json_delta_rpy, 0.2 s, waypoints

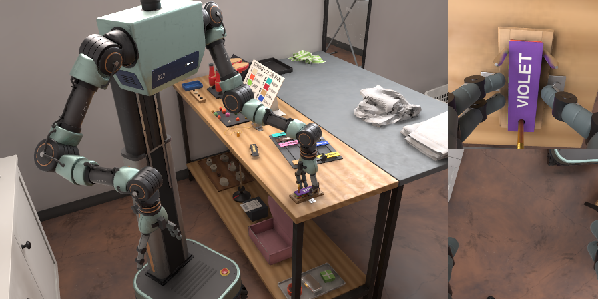R 347 -385 146, 0 0 -100, 0 100 0, 126, tips 0 -75 146, 12 74 147, -12 74 147. L 510 235 35, 0 1 -100, 87 -49 0, 35, tips 0 27 145, 12 -26 146, -12 -25 146. Base. Camera 1056 -906 976, -55 66 -51, 79 60 -7

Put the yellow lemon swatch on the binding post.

{"right": {"position": {"x": 0.2, "y": 0.0, "z": 0.0}, "thumb": {"thumb_x": 0.0, "thumb_y": 0.1, "thumb_z": 0.0}, "index": {"index_x": 0.0, "index_y": -0.1, "index_z": 0.0}, "middle": {"middle_x": 0.0, "middle_y": -0.1, "middle_z": 0.0}}, "left": {"position": {"x": -0.1, "y": 2.7, "z": 24.6}, "rotation": {"roll": -0.1, "pitch": -0.7, "yaw": 0.0}, "thumb": {"thumb_x": 0.0, "thumb_y": 0.3, "thumb_z": 0.0}, "index": {"index_x": 0.0, "index_y": -0.6, "index_z": 0.0}, "middle": {"middle_x": 0.0, "middle_y": 0.2, "middle_z": -0.1}}}
